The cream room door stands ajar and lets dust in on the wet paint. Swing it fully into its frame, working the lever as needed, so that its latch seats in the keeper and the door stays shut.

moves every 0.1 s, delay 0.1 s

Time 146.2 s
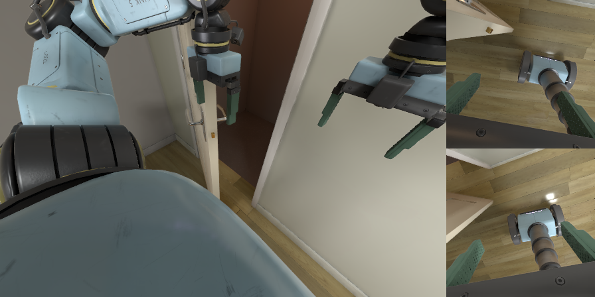C545 R564549308500600501564501423110e591506239 L494549333501600501564500423110e423513345

hold
L498503501500499499500
L495509503500497497500
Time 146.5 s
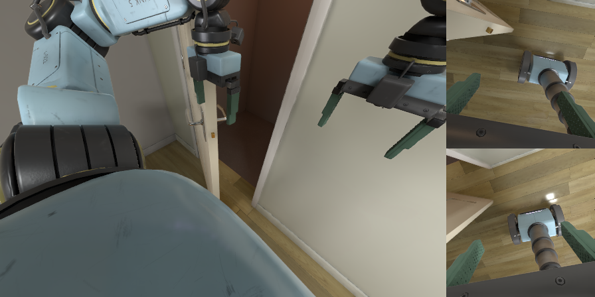C545 R564549308500600501564501423110e591506239 L494549333501600501564500423110e423513345

L491517505500494494500
L486524508500491491493
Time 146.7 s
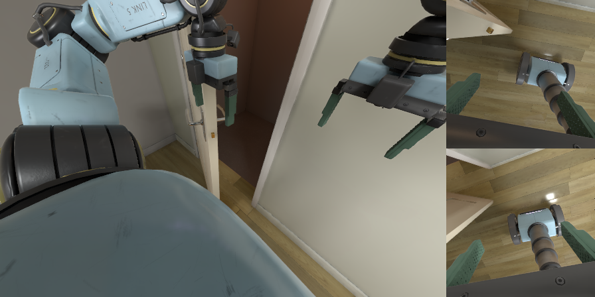C545 R564549308500600501564501423110e591506239 L493551334504600501566498425110e421516345

L483528510500488488500e470562485
L481529512500487487493e467563474
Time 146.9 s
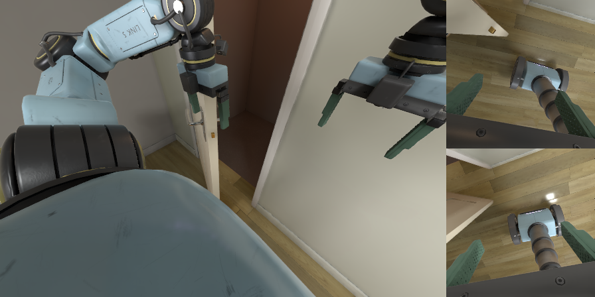C545 R564549308500600501564501423110e591506239 L490557336511599501571493430103e416527344

L481529512500486487500
L482527512500486487492e472550460
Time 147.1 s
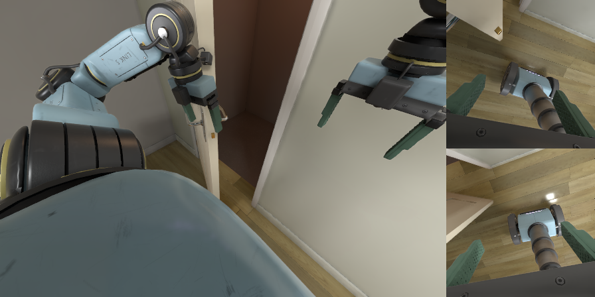C545 R564549308500600501564501423110e591506239 L485565339523597503578483440096e406547334

L484523513501486488500e475542458
L484521513501485488491
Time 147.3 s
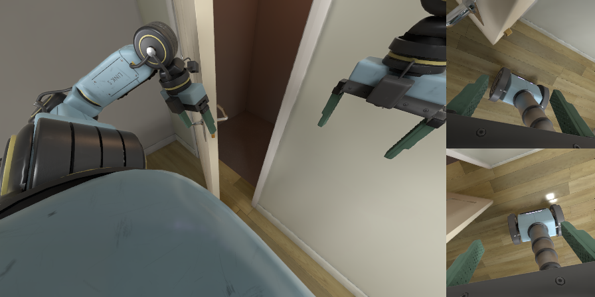C545 R564549308500600501564501423110e591506239 L482569341530595505581477446088e403552330

L485519513500485488500
L486518513500485488490
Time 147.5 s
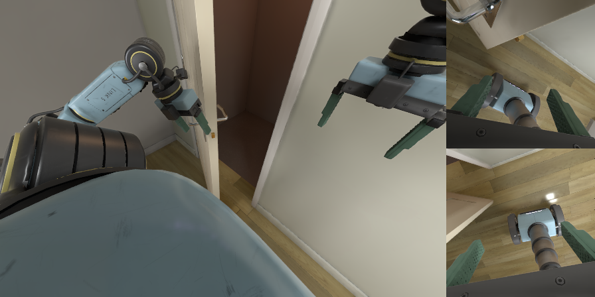C545 R564549308500600501564501423110e591506239 L478574344538592509584470456079e399560320

L487515514501485488500
L488512514501485488492e493521460
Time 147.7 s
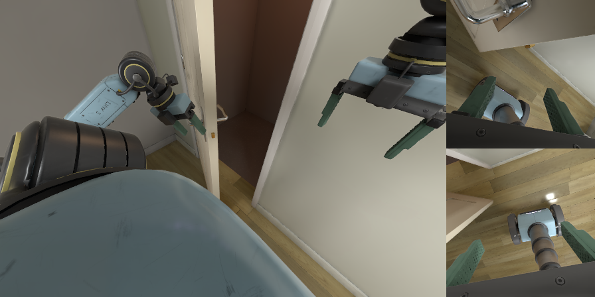C545 R564549308500600501564501423110e591506239 L476578347545588514586462465069e396568311

L488510515501485488500e493513462
L488509516501485488496e492505465
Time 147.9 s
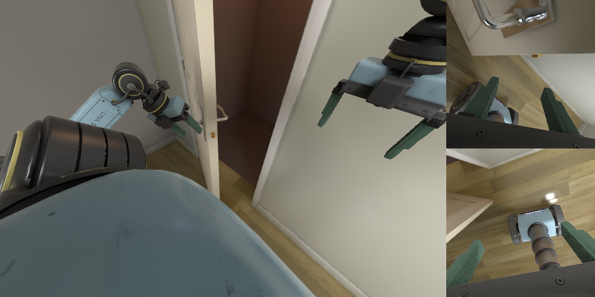C545 R564549308500600501564501423110e591506239 L472581351552583521585452477061e394574298

L488506517501485488500e490498469
L489504517501485489500e489492473
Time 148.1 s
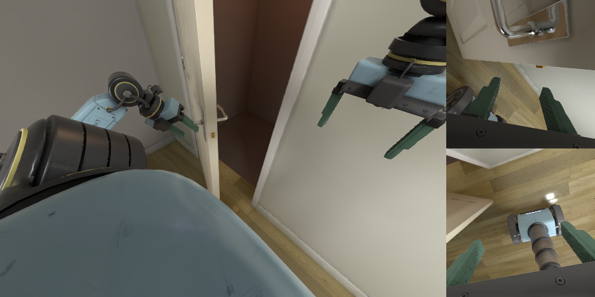C545 R564549308500600501564501423110e591506239 L470582353556579526583447484057e393574295

L489502519501484489500e490489476
L489501521502484489500e491488480
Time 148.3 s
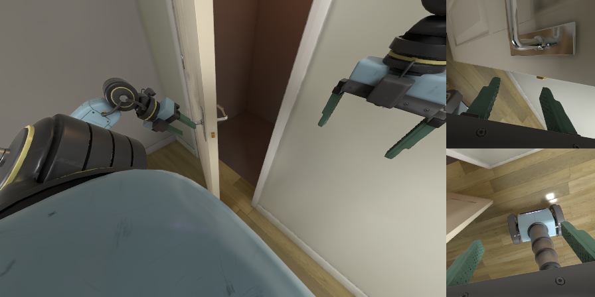C545 R564549308500600501564501423110e591506239 L468582357559574533580440492057e391572289

L489500522502484489500e492487484
L488499524502484489500e492486488
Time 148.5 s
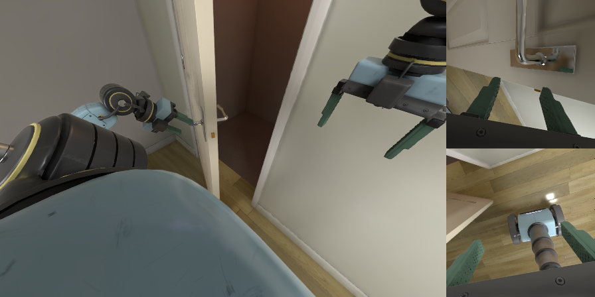C545 R564549308500600501564501423110e591506239 L465582363560567543573432503057e388568283

L488498527503484490500e493485494
L487497530504484490500e494486499
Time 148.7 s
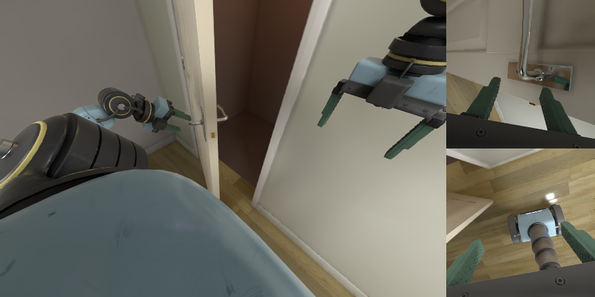C545 R564549308500600501564501423110e591506239 L463582367560563549569428509057e387566282

L487497531504485491500e494485503
L486498530504486493500e495485506
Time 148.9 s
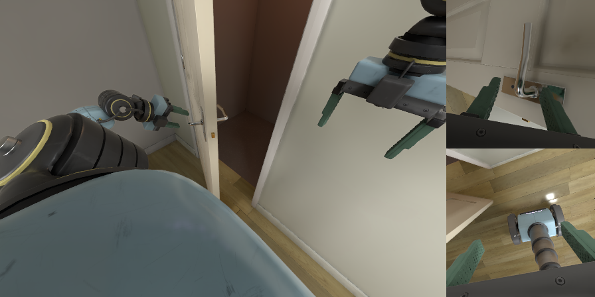C545 R564549308500600501564501423110e591506239 L459581376557556560560422515057e385561282

L489498525503489494500e497488507
L492499518502493496500e499494506
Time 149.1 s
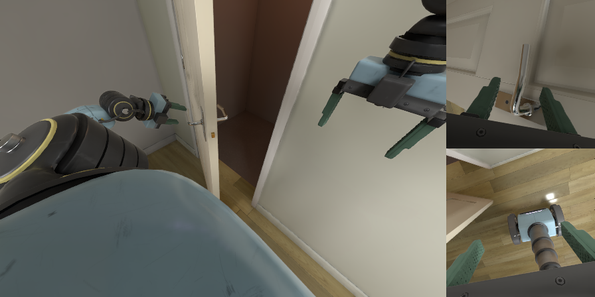C545 R564549308500600501564501423110e591506239 L457581381554552566555419519057e385559284

L495500511502496498500e500498504
hold
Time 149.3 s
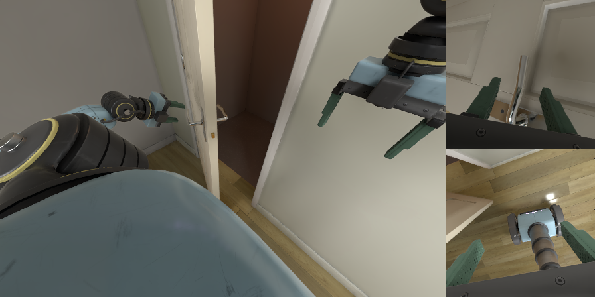C545 R564549308500600501564501423110e591506239 L456581384553551568553418519057e385558285

hold
L500500500
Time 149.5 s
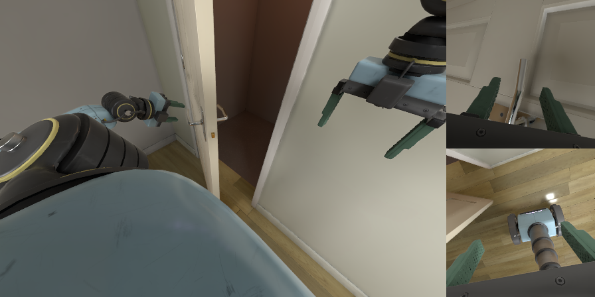C545 R564549308500600501564501423110e591506239 L456581384553550569553417519057e385558285

L503502503e500498505
L506506508e500494512
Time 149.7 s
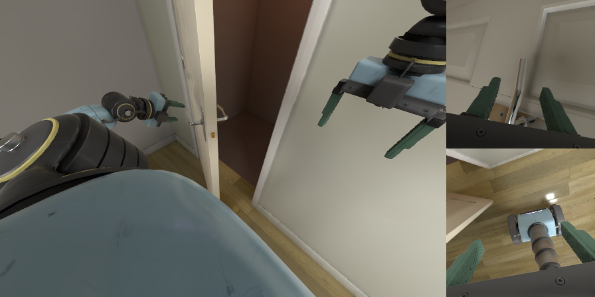C545 R564549308500600501564501423110e591506239 L456581384553550569553417519057e385558285

L512511515500501501500e502494523
L516514520501501501500e505500528
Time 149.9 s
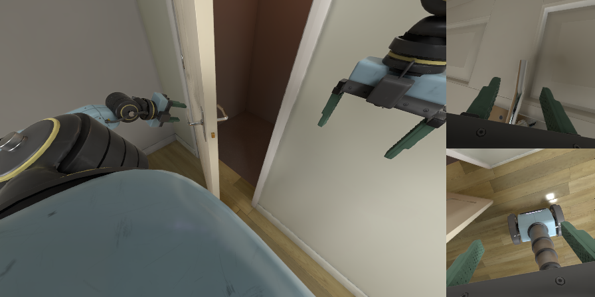C545 R564549308500600501564501423110e591506239 L458583388553550568553418519057e385556290

L516515521e508506527
L514513519500500501460e508507523
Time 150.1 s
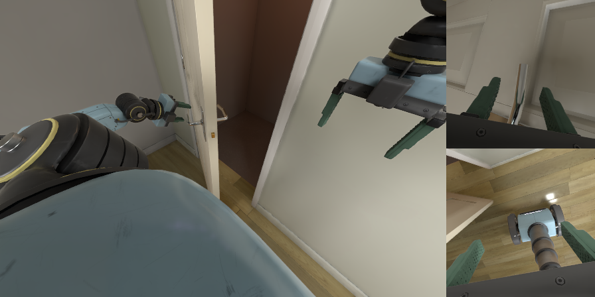C545 R564549308500600501564501423110e591506239 L462586392553550569554418518057e386557296

L510509513500500501460
L506506508500500500460
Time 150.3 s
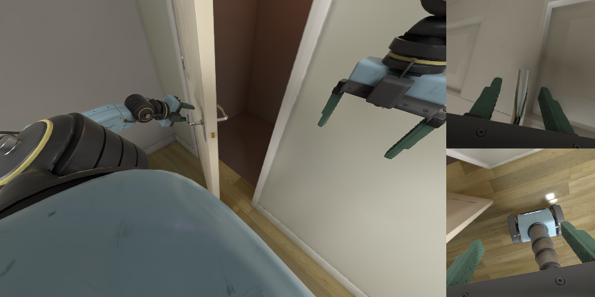C545 R564549308500600501564501423110e591506239 L464589396553550569554418518038e388559300

L503503503500500500461
hold
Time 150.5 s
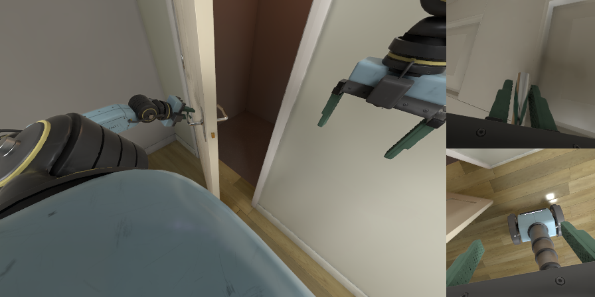C545 R564549308500600501564501423110e591506239 L465589397553550569554418518017e388559301

L500500500
hold
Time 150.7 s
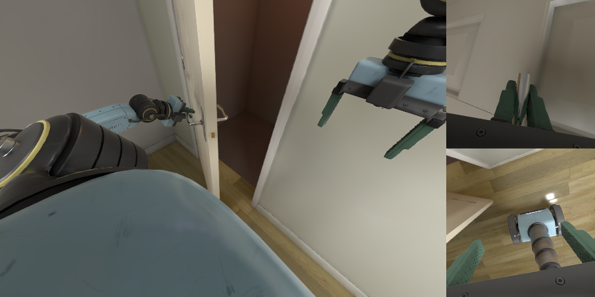C545 R564549308500600501564501423110e591506239 L465589396552551568554418519016e389559302

hold
hold
L503503501500500499500
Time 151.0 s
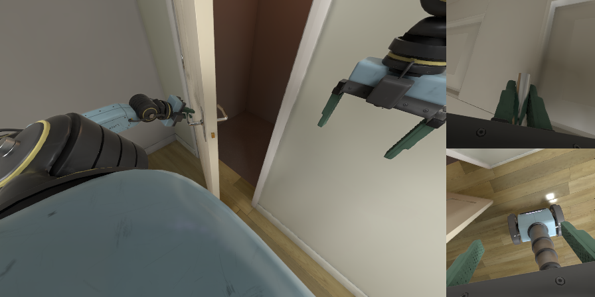C545 R564549308500600501564501423110e591506239 L465590397552551568554418520016e389559302

L507506501497500498500
L513511501492499497500
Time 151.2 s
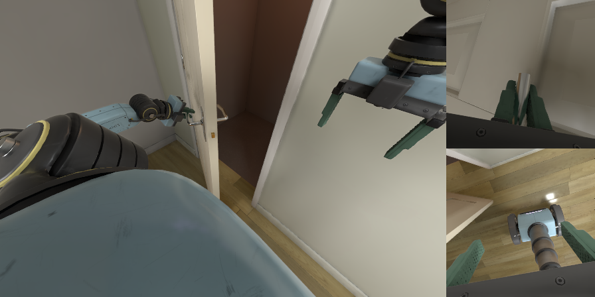C545 R564549308500600501564501423110e591506239 L465590397552551568554418521016e389559302

L519516501488498496500
L525519501486498495500
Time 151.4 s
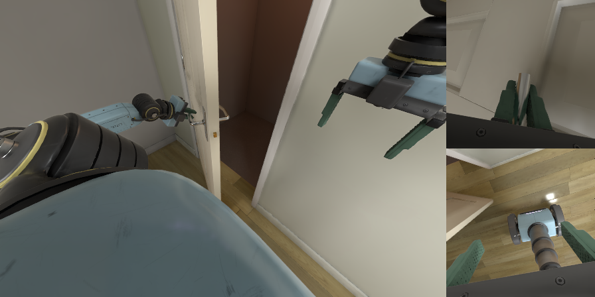C545 R564549308500600501564501423110e591506239 L467591397552554566551418527016e390559305

L528521501484497494500e513500527
L531521501484497494500e514495530
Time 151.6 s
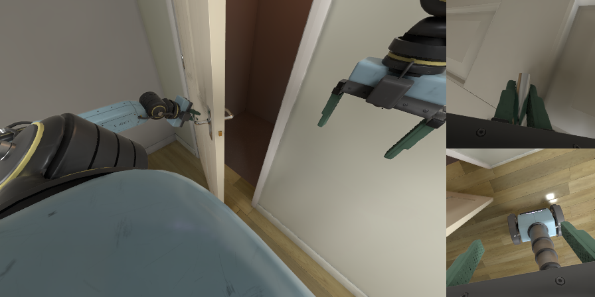C545 R564549308500600501564501423110e591506239 L472594398552559562547420537016e392559310

L534520501485497494500e515482535
L539519503486496493500e520469542
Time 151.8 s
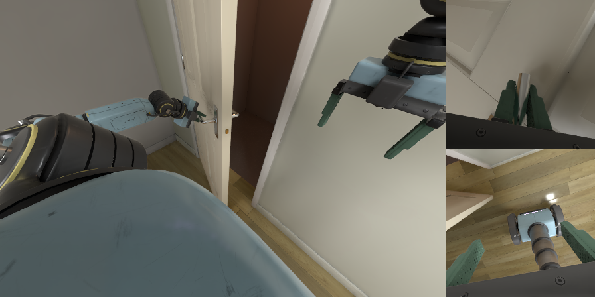C545 R564549308500600501564501423110e591506239 L479597398553564556541424549016e395558317

L543518505487495493500e528460547
L547516509489494494500e538457549
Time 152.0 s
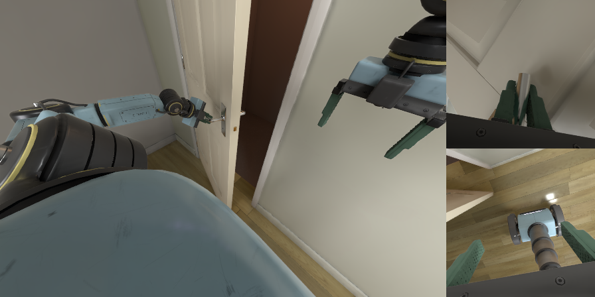C545 R564549308500600501564501423110e591506239 L489600400554569549533429562016e403547332

L549514512492493496500e548461546
Re500500500 L548511517497493498500e553471540
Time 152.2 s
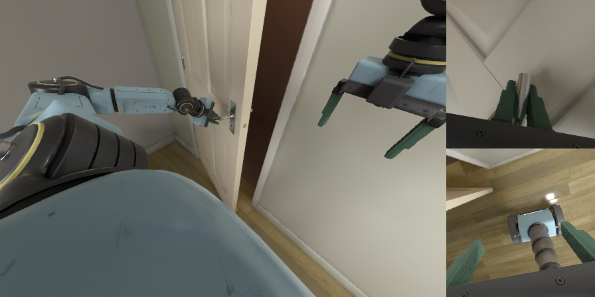C545 R564549308500600501564501423110e591506239 L500602403554570546526434571016e413538342

L546510519500494500500e553483533
Re500501500 L545510521501493500500e552497526
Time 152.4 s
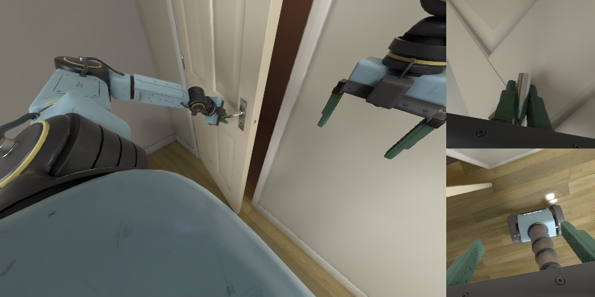C545 R564549308500600501564501423110e591506239 L510603407552571547519436574016e425533349

Re500501501 L544508524503493502500e550506520
L540509523503494502500
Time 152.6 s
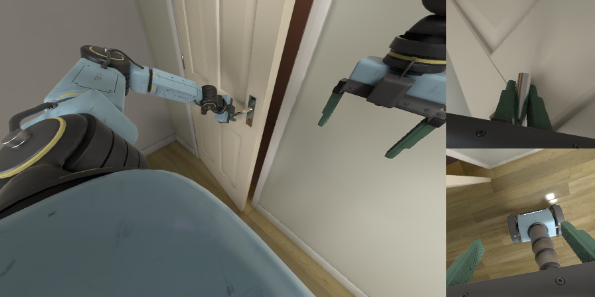C545 R564548308500600501564501423110e591506239 L517603411551571549515437576016e431533352

L535509520503495502500
L527509516504497503500
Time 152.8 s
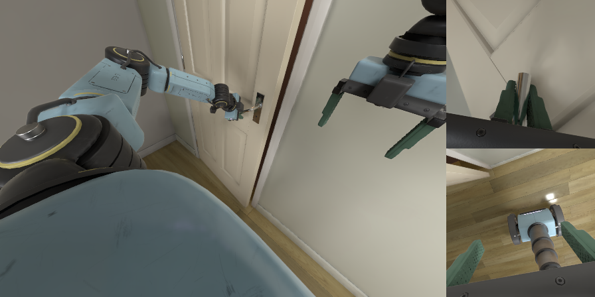C545 R564549308500600501564501423110e591506239 L526603417548571552510437577016e441534355

L520509511504498503500
L516509508504499503500
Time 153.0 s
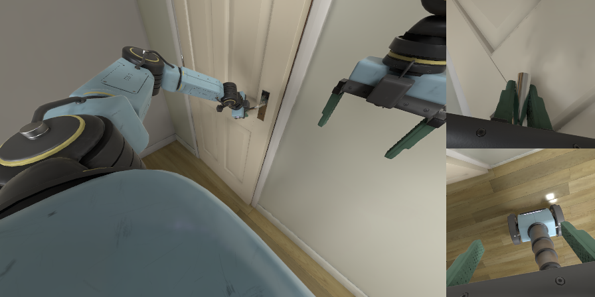C545 R564549308500600501564501423110e591506239 L532603421545571554506437577016e449534357

L514509507503500503500
L513509505503500503500
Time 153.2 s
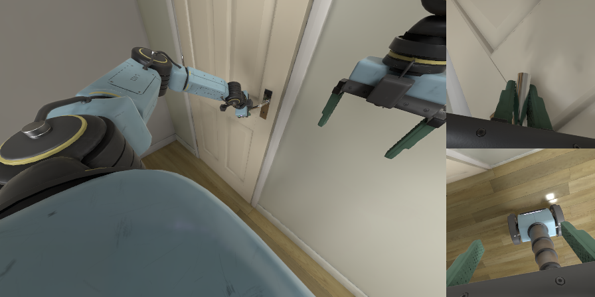C545 R564548308500600501564501423110e592506239 L535603424544571555504437577016e453535357

L511509504
L508509502503501503500
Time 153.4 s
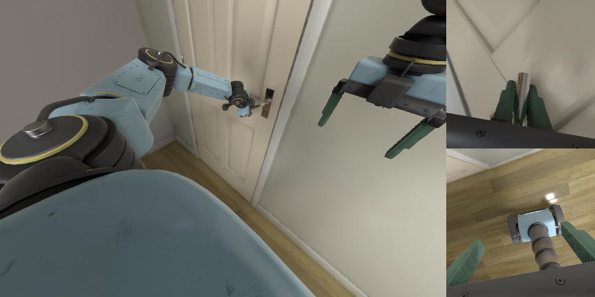C545 R564548308500600501564501423110e592506239 L537603426543571556503437578016e456535358

L506509500
L506509500
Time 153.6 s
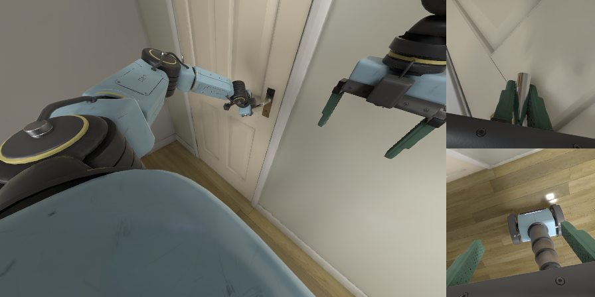C545 R564548308500600501564501423110e592506239 L538603427543571556502437578016e458536358

hold
hold
L504505503507502507500
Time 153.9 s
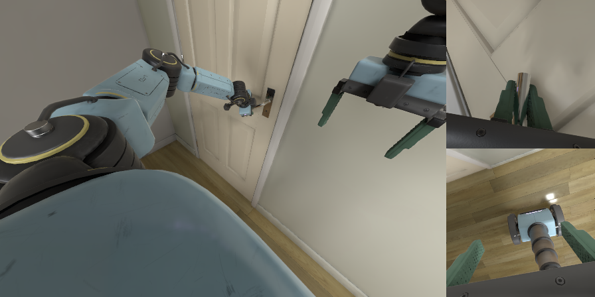C545 R564548308500600501564501423110e592506239 L538603427543571556502437578016e458536358

L501501506511502511500
L500498508513502513500
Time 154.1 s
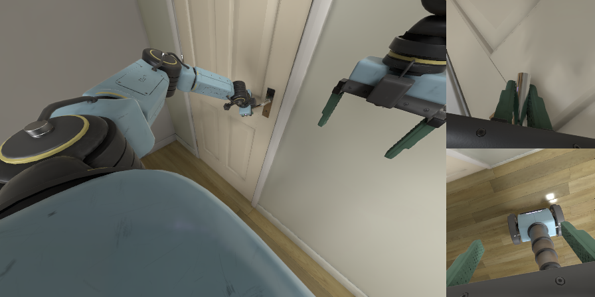C545 R564548308500600501564501423110e592506239 L538603427541570558503435576016e458536358

L499496509514502515500
L498493509515502516500e510494501
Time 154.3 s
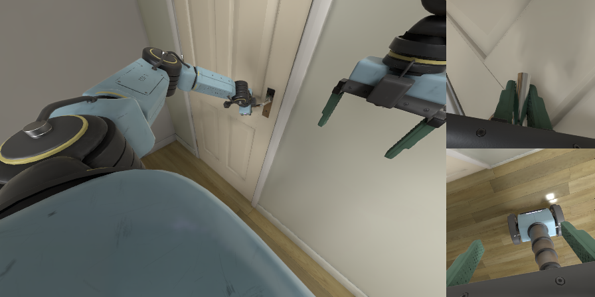C545 R564548308500600501564501423110e592506239 L536600429534568565510429570016e459535358

L499491509515502516500
L499490508515502516500
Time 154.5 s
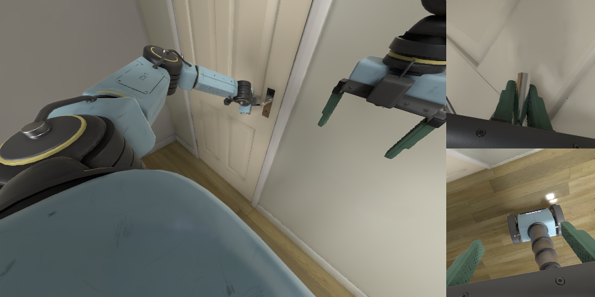C545 R564548308500600501564501423110e592506239 L534597430527565571517424563016e460533358

L500489508515502515500
L501489506514502513500
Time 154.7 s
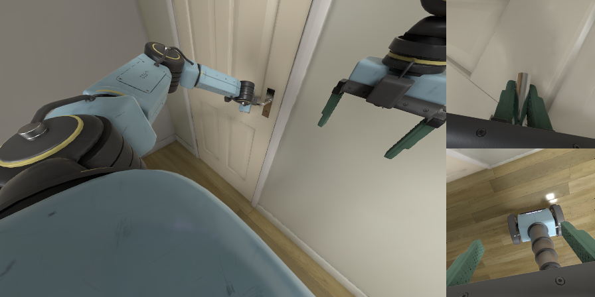C545 R564549308500600501564501423110e592506239 L533594431521560577525421555016e462532358

L502490505512502511500
L501493503509503508500
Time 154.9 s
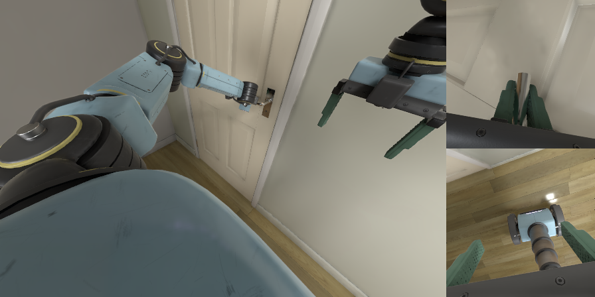C545 R564549308500600501564501423110e592506239 L532591432516555582532419548016e463531358

L500496500506503506500
L498500498504504503500
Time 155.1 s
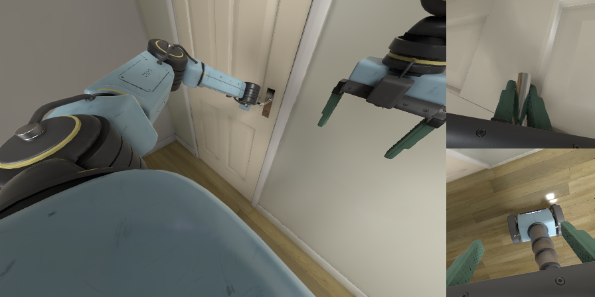C545 R564549308500600501564501423110e591506239 L532590432514552584536418545016e463531358

L497502496
hold
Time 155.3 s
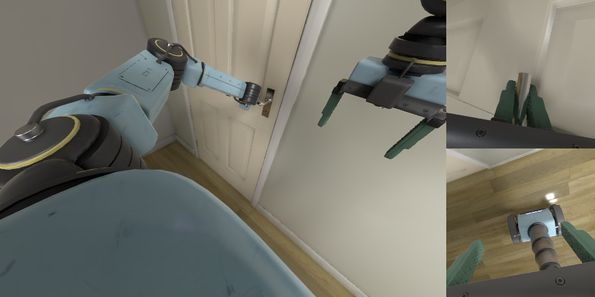C545 R564549308500600501564501423110e591506239 L531589431513551585538418543016e462531357

hold
hold
